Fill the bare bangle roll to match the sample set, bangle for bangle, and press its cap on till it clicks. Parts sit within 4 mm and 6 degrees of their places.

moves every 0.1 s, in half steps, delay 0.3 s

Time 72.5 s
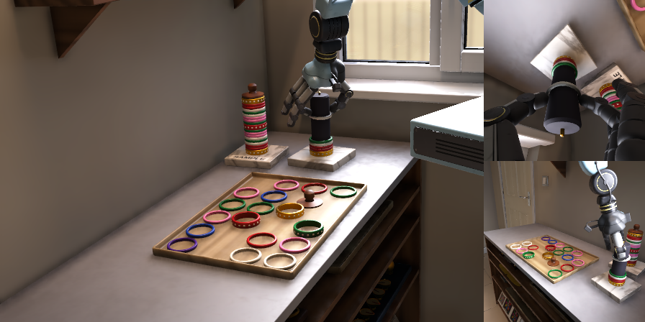C519 R546636716490591541403500478051t500461663i530595676m500536666r470596676e575478626

R498548496538500507500
R500540500522500504500
R498528500508500503500t500507498m500492498r500499500
R500514500t500503499m500497499
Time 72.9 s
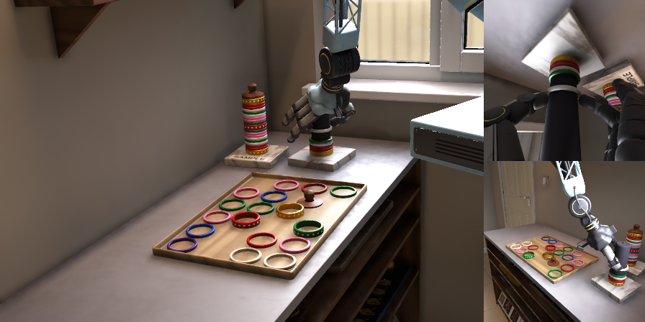C519 R546645716485577563403500477051t500461663i530595676m500536666r470596676e567484628

Rt500500501m500500501r500501500
Rt500499502m500501502r500501500
Rm500502503
Rt500499503m500502503
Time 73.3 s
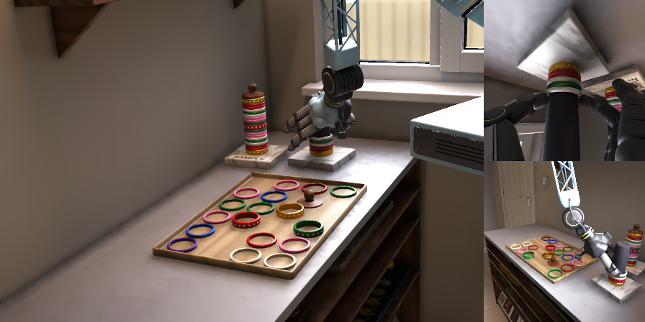C519 R546650716484572568403500478052t500461663i530595676m500536666r470594676e561491631

Rt500498503
hold
hold
hold
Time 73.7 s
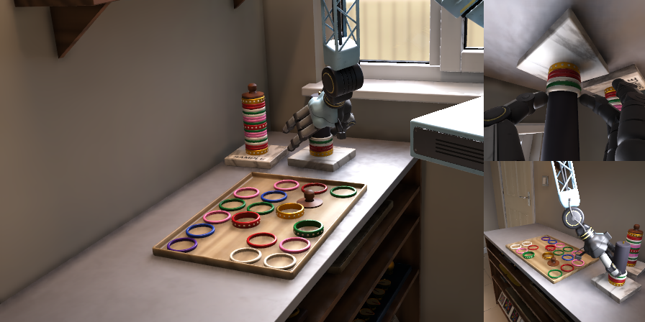C519 R546650716484572568403500477055t500459666i530595676m500538669r470596676e561491631

R496496482496498502500t500501500
R487494461492496501500t500501498i500530481m500501498r500529481
R473494441490486495500t500503497i500528482m500500499r500528482
R458498430487476487500t500506497i500517489m500496499r500517489
R452500426485470485500t500505498i500497502r500500499
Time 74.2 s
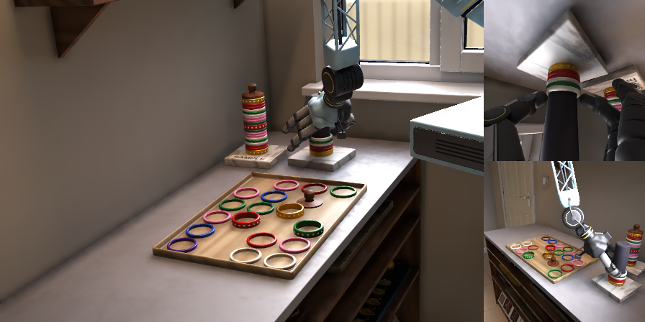C519 R545650714484573567403499477057t500457668i530595676m500538670r470596676e561490630

R450500427487468485500t500499500i500505496m500502499r500504496
R450504431487468485500t500497500
R446506431487468485500
R448506433487468485500
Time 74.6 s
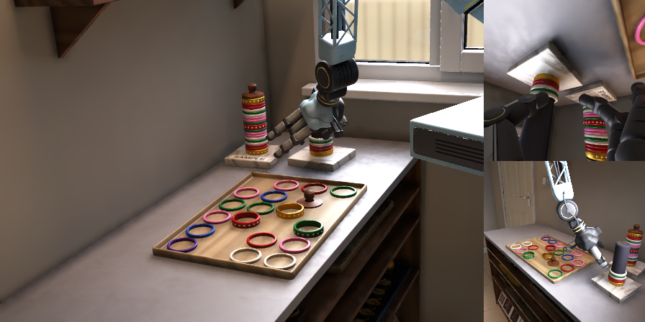C519 R536650698479581555409505459049t500462665i530617663m500535668r470617663e563484620

R448506433487468485500
R445506435489468485500
R445506435489468485500
R447508435489468483500
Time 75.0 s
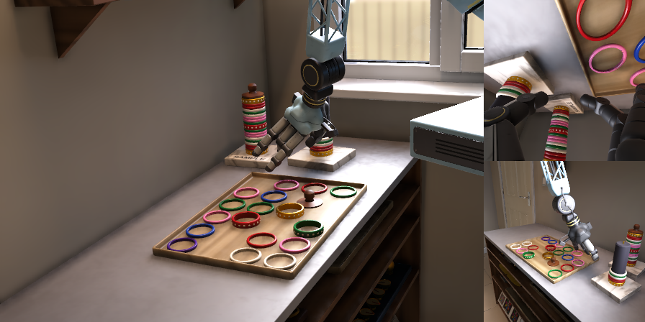C519 R526651684477587544421510440056t500459665i530624657m500539667r470624657e563483615

R447508437489468483500
R445508437487468485500
R445508439487468485500
R447508441489468485500e484514497
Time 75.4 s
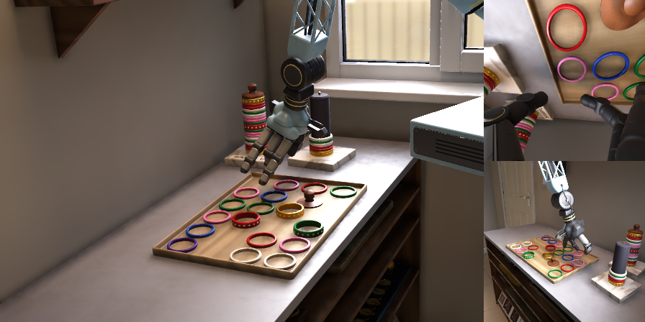C519 R514653670479592532439513422057t500459665i530625657m500539667r470624657e561484609

R447510439489468485500
R445512437487468485500
R447510441487468485500
R447510443487468485500
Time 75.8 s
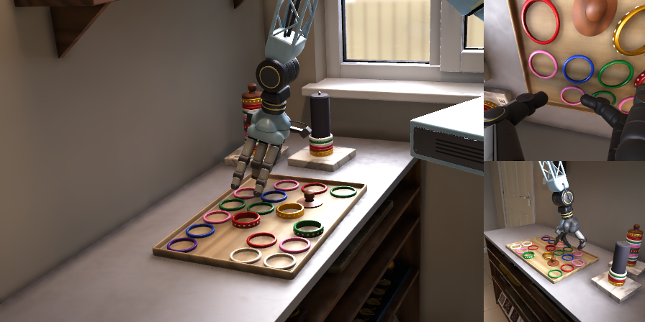C519 R501655654485597519465512407057t500459665i530625657m500539667r470624657e557487607

R447512441487468485500e473530510
R445514441487468487500
R445514439489468489500
R451514445493472493500
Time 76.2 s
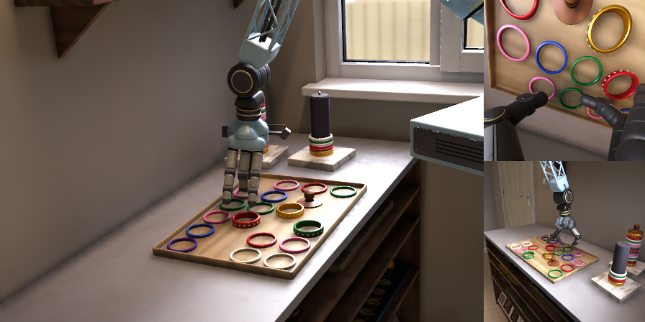C519 R491657642493599509487508401057t500459665i530625657m500539667r470624657e553491608

R458514452496474498500
R469512463500480502500
R480506476500488502500
R491502489
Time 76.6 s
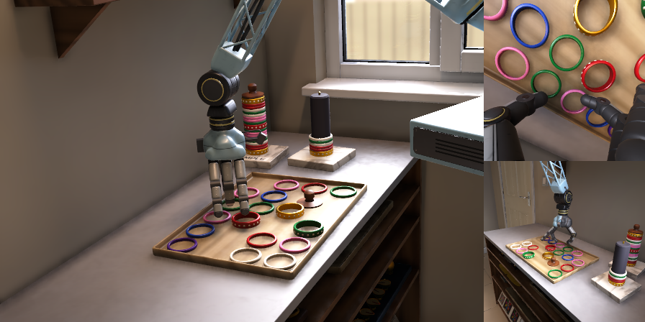C519 R479660629500600500511500401057t500459665i530625657m500539667r470624657e547498609

R498502498
hold
hold
hold
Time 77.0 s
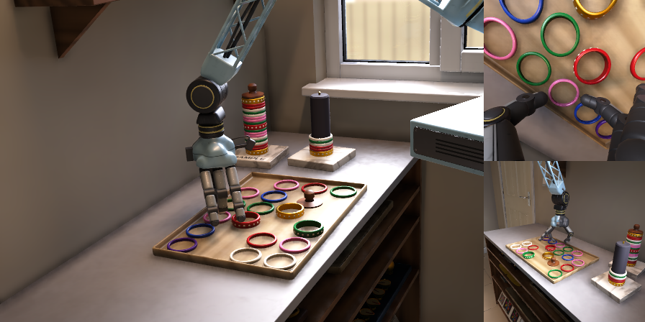C519 R474662623500600500522500402057t500459665i530625657m500539667r470624657e544501608

hold
hold
R498516500498500500500
R498532500e483524507
R498532500498500500500e486520503
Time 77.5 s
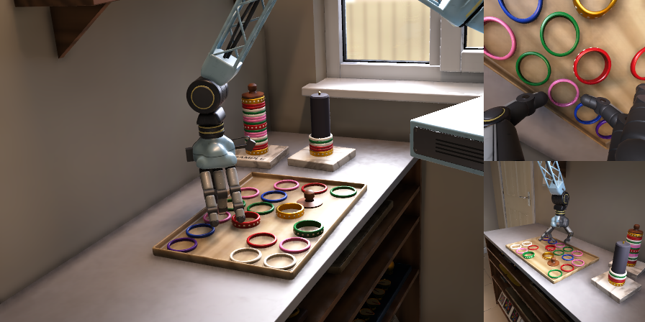C519 R474662623500600500521500402057t500459665i530625657m500539667r470624657e544501608

R500518498e490512501
R502508500
hold
R500502500
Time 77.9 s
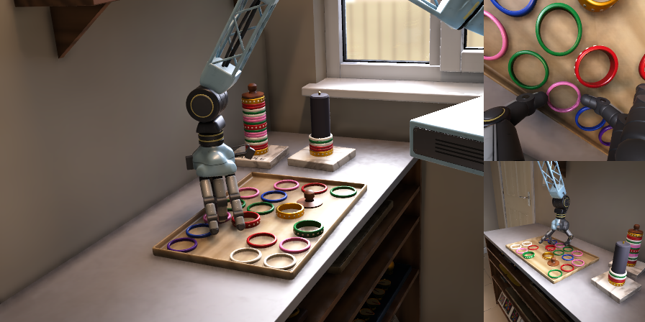C519 R474668623500600499521499402057t500459665i530625657m500539667r470624657e541505609

Rt500502499m500498500
Rt500505498i500497503m500493498r500497503
Ri500495504r500495505
Ri500494505m500494499r500493506
Rt500503499r500494505
R500500500i500494504m500495499r500497502
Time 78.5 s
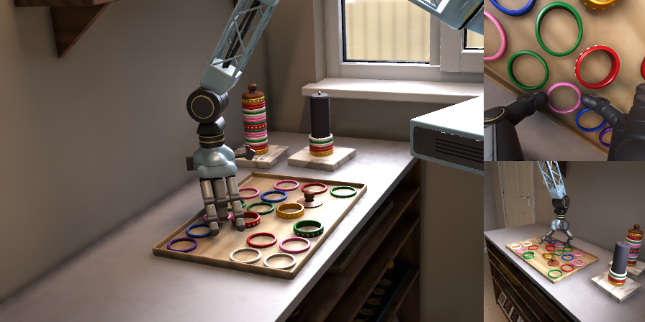C519 R474668623500600499521499402055t500460664i530624657m500539667r470624657e541505609

Rt500503499i500493505m500494499r500496503
R500498500t500504499i500492506m500493498r500494504
R500496500t500506499i500493505m500492498r500493505
R500488500502500500500t500506498i500492505r500493505
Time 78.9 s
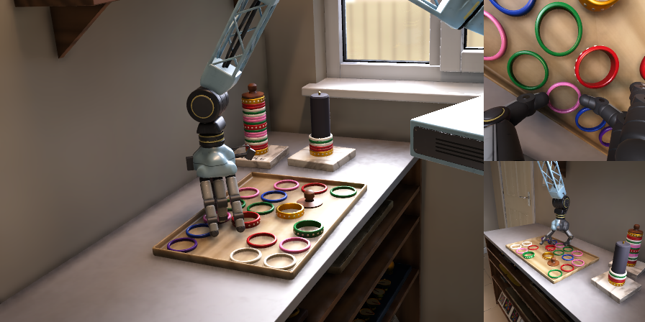C519 R474668623500600499521499402052t500461663i530616664m500537666r470617663e541505609

R502482500t500507498m500490497r500493505
R502478500i500494503m500489497r500494504
R502480502t500508497i500493504m500488496
R500486500i500493504r500497502
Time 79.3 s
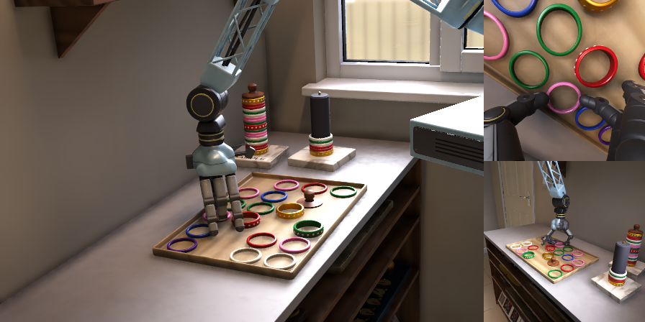C519 R474666623500600499522499402052t500461663i530607670m500537667r470610669e542504608

Rt500509497i500493504r500497502
hold
hold
R503478506502504500500i500497501m500487496
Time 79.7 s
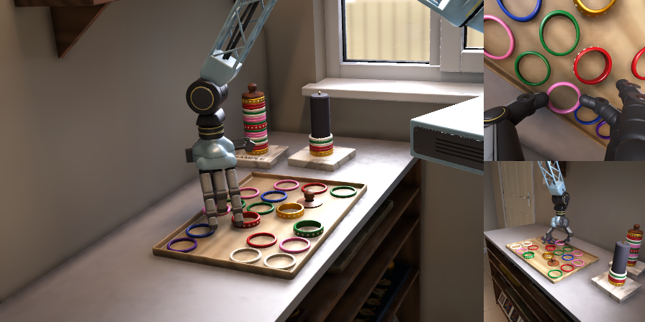C519 R474663623500600500521500402052t500461663i530600674m500537666r470604672e544502608

R511454513502510500500
R526434528500520500500
R538426547498528500500e548448504
R545428560498532500500e551448509
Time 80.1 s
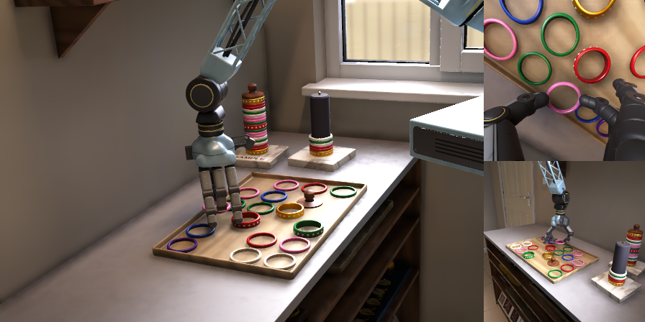C519 R474660624500600500519500402052t500461663i530595676m500537667r470602673e544500607

R551434565500534500500
R556442571500532498500
R556448575500532498500
R558452575500532498500
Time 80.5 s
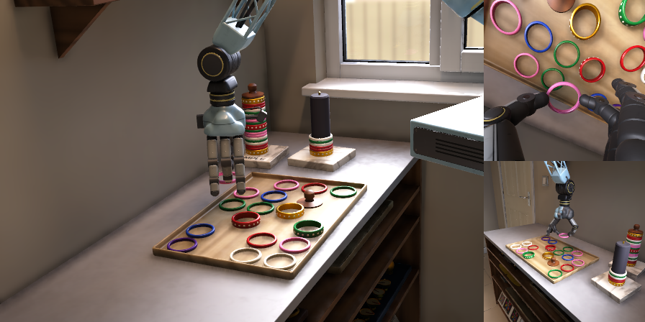C519 R483644634499600500498500400052t500461663i530595676m500537667r470602673e554489608

R560454575500532498500e541470514
R559458577500534500500e537474511
R559460577500534500500
R561464580500532498500
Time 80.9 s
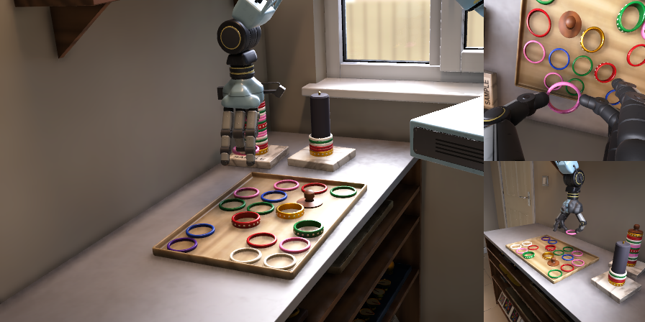C519 R497632653500600500471500404052t500461663i530595676m500537667r470602673e567479613

R561464582500532498500
R561470580500532498500
R561470580500532498500e525490516
R561474582500532500500e521492516
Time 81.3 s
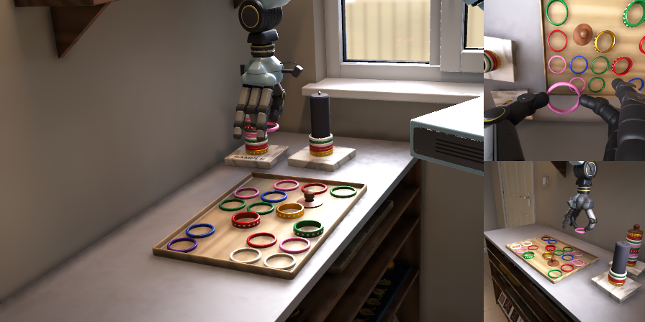C519 R508624668500600500450500413052t500461663i530595676m500537667r470602673e574475616

R561476582500532500500
R565478584500532498500
R565480584500534498500
R563484582500532500500
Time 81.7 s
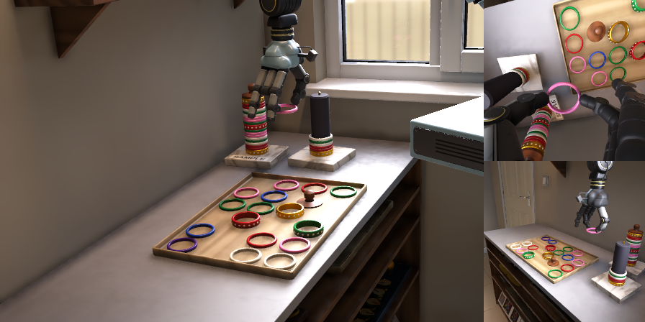C519 R522618686499600500430499428052t500461663i530595676m500537667r470602673e580472620

R561488582502532500500e506506527
R556494573502528498500e500508524
R547496560500524498500e500508526
R534498545500518500500e500508520
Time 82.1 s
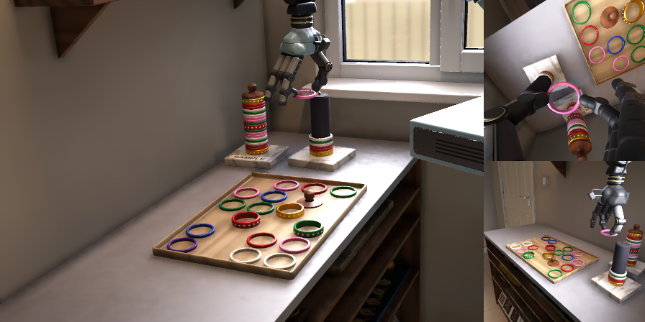C519 R538614706500600500413500451052t500461663i530595676m500537667r470602673e584472628

R523500530502510500500
R509500513502504500500
hold
R500500500
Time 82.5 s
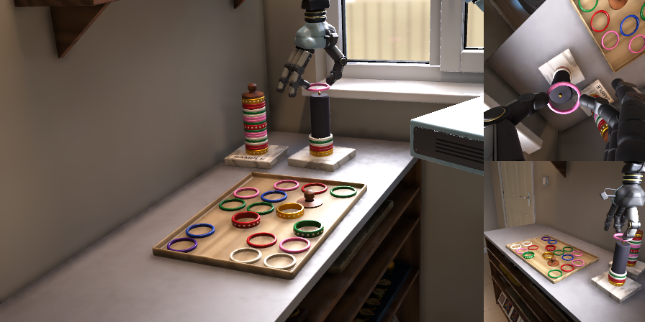C519 R545614716500600500407500463052t500461663i530595676m500537667r470602673e584474632

hold
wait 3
R500516500
R500532498
R500538498502500500500
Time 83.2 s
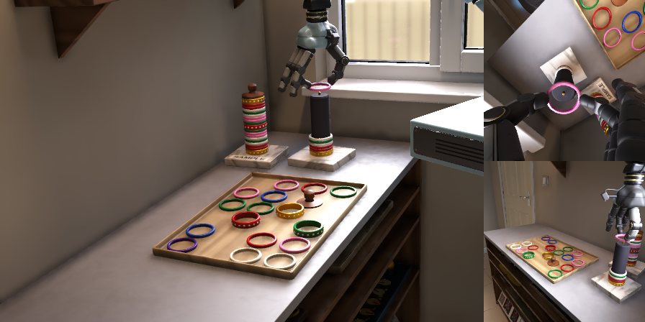C519 R546614717500600500407500463052t500461663i530595676m500537667r470602673e585474633

R500536498508500503500
R502538496519500508500
R502540496529500513500
R503542494533500513500
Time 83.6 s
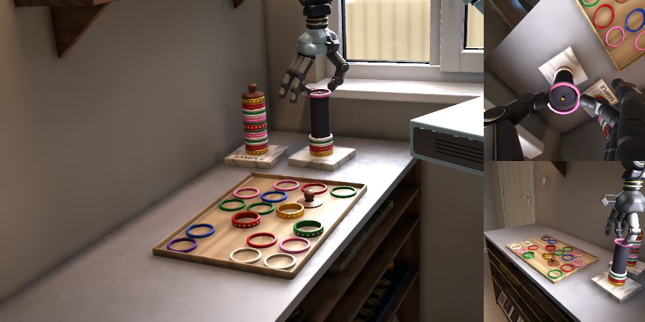C519 R546620717500600502407500464052t500461663i530595676m500537667r470602673e582476635

R501542494533500513500
R498534496527500510500
R500524498521500510500
R500522498517500508500
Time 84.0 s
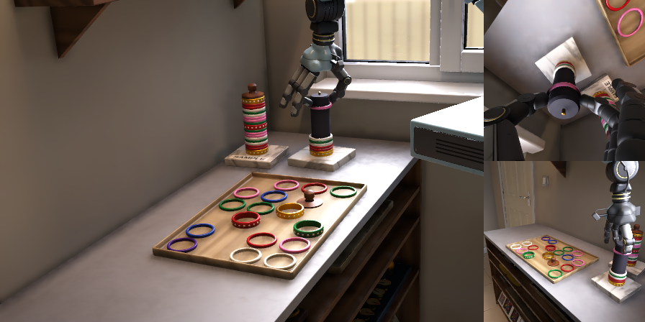C519 R546628717493598519407500464051t500461663i530595676m500536666r470602673e583474632

R500522498518498506500
R498524498517498508500
R500522500517500508500
R500524500515500507500
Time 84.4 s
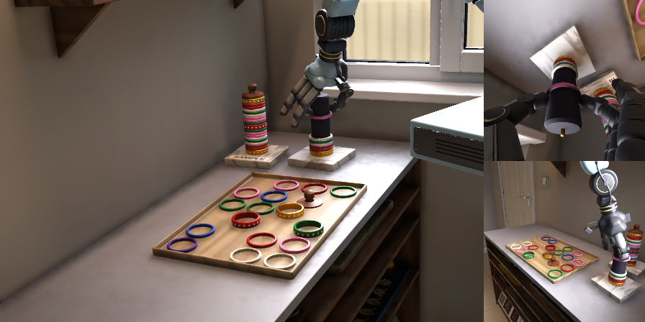C519 R546634716486593535407500464051t500461663i530595676m500536666r470602673e583474632

R498526498517500508500e497514530
R502534500523500508500e489524539
R500540500527500510500
R498538498519500508500
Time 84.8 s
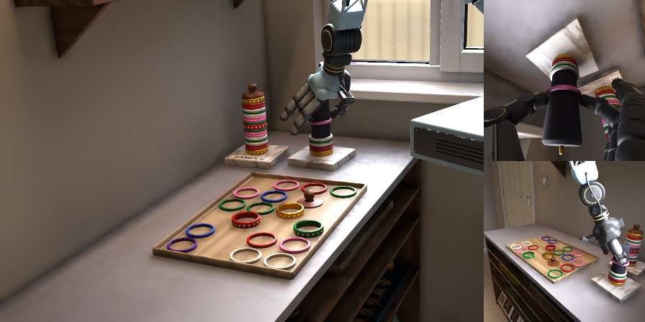C519 R546639716482587546407500464051t500461663i530595676m500536666r470602673e583476636

R500526500t500507498m500491498
R500514500t500502499m500497499
Rt500500501m500500501
Rm500501502
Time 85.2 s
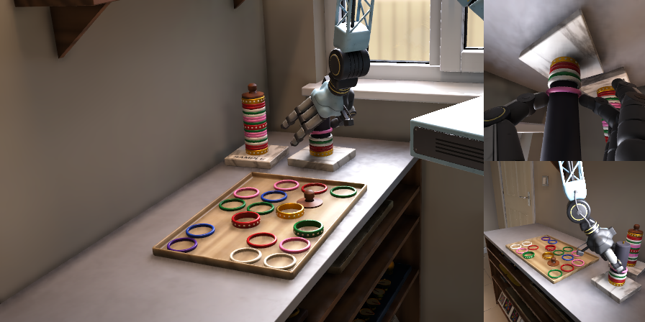C519 R546646716477577560407500464051t500461663i530595676m500536666r470602673e579482644

Rt500499502
Rt500499502m500502503
Rt500498503m500502503
hold
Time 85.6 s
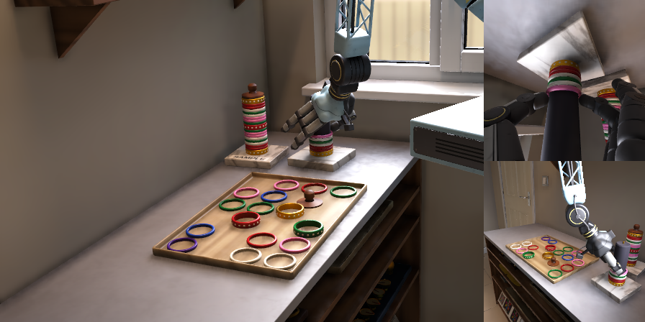C519 R546648716477576560407500464052t500461664i530595676m500537668r470602673e578484645

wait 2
R502498480494498501500
R501496460490496501500t500501498i500530481m500501498r500522483
R491498443486486495500t500502498m500500499r500522484
R474504431483476490500t500504497i500519487m500496499r500514490
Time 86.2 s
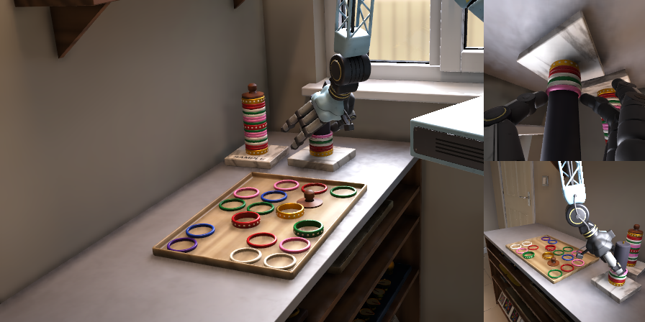C519 R546648716477577560407500464057t500458667i530595676m500539671r470602674e578484645

R462508432483472486500t500505498i500498501m500494500r500494504
R455510438483470486500t500498501i500504497m500501500r500503497
R447510439483468486500t500499501i500504497m500499499r500503498
R447510443485468485500t500501501i500497502m500496498r500499501
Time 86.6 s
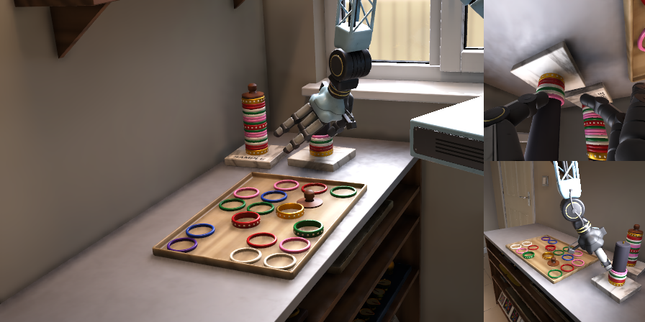C519 R543648702473584548412499452053t500461665i530620661m500538670r470621660e581480642

R442512447485468485500t500503500i500492506r500492506
R442514447485470485500t500498500i500503497m500504498r500503497
R444514451487470483500m500506499
R440514451487470483500r500509493
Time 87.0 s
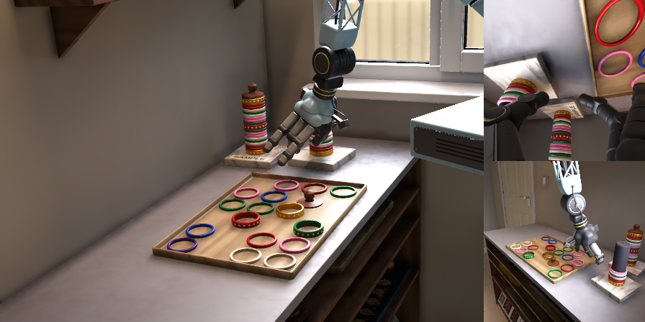C519 R531651689474591532426502433049t500461665i530619662m500534669r470619662e579479637

R440514455488470481500
R441514459488470481500e461526485
R442514455488470481500e459530486
R440514457488472481500e459532490
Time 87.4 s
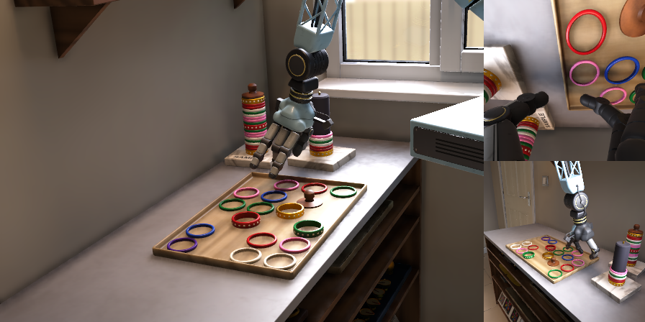C519 R517655677482597516446504416056t500460665i530624657m500539667r470625657e570483632

R441516461488472481500e456538496
R441516461487472483500
R443516461491474487500
R451516466497476494500
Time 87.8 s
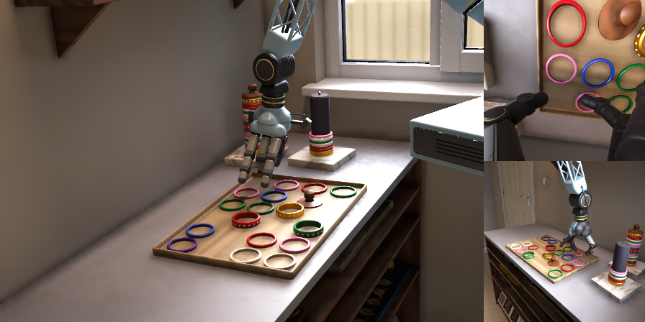C519 R506658668492600506464503407056t500459665i530624657m500539667r470625657e563489630

R464512473498482498500
R475508482500488502500
R489504493500494502500
hold
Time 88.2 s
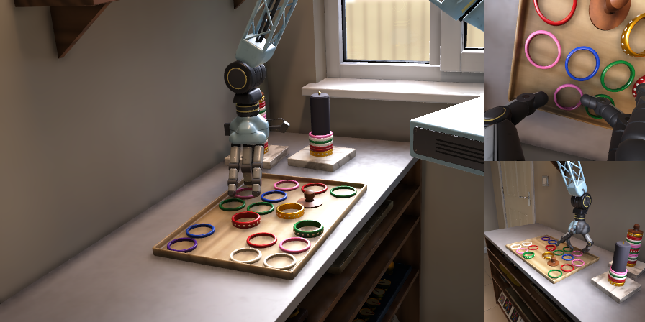C519 R494661660501600500483500401056t500459665i530624657m500539667r470625657e554496629

hold
hold
hold
hold
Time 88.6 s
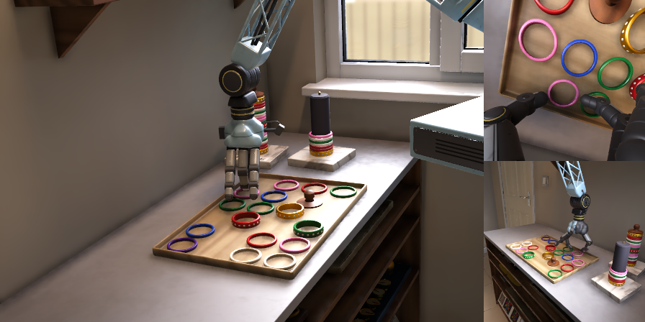C519 R492662658500600500487500401056t500459665i530624657m500539667r470625657e553498629

hold
R498518500498500500500
R498534500
R498532500498500500500
R500518498
R500506500t500501499
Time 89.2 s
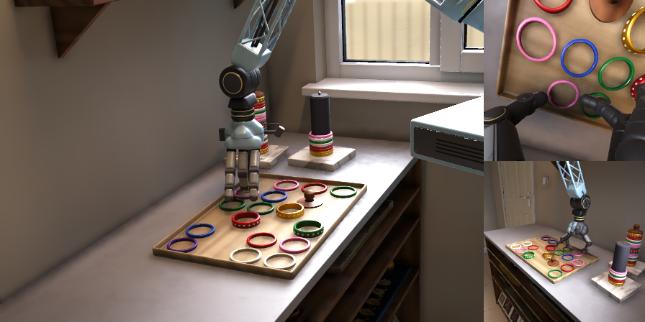C519 R492665658500600499487499401056t500459665i530624657m500539667r470625657e552499630

hold
Rt500502498m500498500
Rt500504498i500497503m500493499r500498502
R500502500i500495504r500496504
Ri500494505r500495505
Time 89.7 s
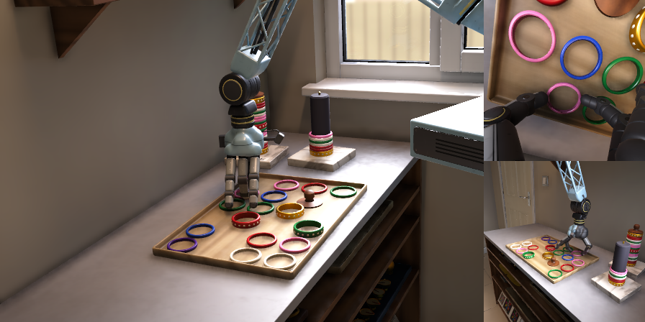C519 R492668658500600499487499401056t500460664i530624657m500539667r470625657e551502632

Rt500503499i500493506r500495504
Ri500495504
R502500500i500494505m500495499r500498501
R502498500t500504499i500495504m500495499r500500499
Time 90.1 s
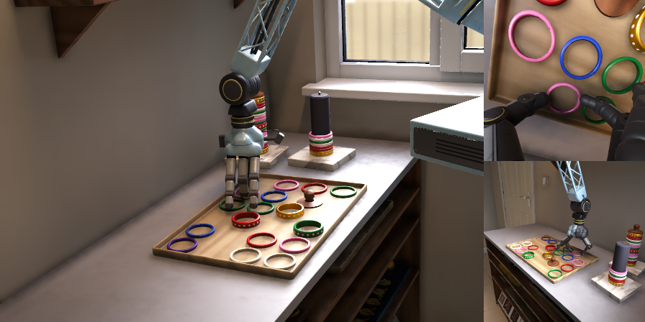C519 R491668658500600499487499401052t500462663i530619661m500537667r470621660e551502632

R500496500i500494504m500494499r500501499
R500490500502500500500t500505498m500493498r500502499
R500482500t500506498m500491497r500502499
R500478500502500500500i500495503m500490497r500501499
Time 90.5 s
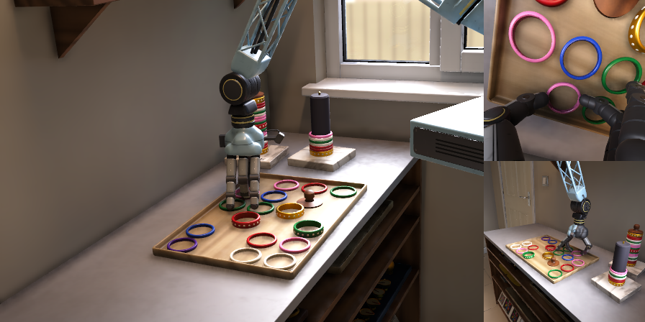C519 R492668658500600498487498401052t500461663i530612667m500537667r470612668e551502632

R502478500t500507498i500493504m500489497r500498501
R500486500i500493504m500488496r500498501
Rt500508497i500493504m500487496r500499500
Ri500493503
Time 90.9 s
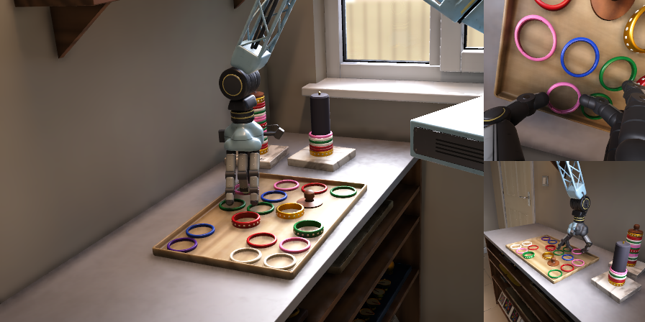C519 R492664658500600500487500401052t500461663i530608670m500537667r470612668e552500630

hold
R502496500i500495502r500504497
R504478502500504500500
R509454509500510500500e519470484
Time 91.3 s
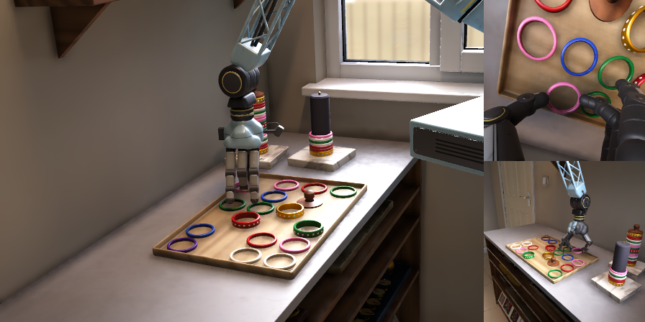C519 R491663658500600500487500401052t500461663i530598674m500537667r470604673e553499630

R520430522500520500500
R533416535500530500500
R544416546500534500500
R551424555500534498500
